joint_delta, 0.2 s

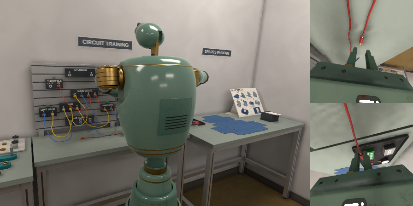R joints 97 60 -129 108 -150 96 -59, 398 -444 64, 0 -51 -86, 100 -1 0, 12. L joints 83 -10 -114 72 -139 119 -45, 401 9 53, 0 51 -86, -100 1 1, 26. Torso joints 352. Base. Camera -886 560 523, 84 -51 -20, -51 -86 5

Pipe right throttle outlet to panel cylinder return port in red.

R500499500500500501501489 L500500499493500494495500 B500500500
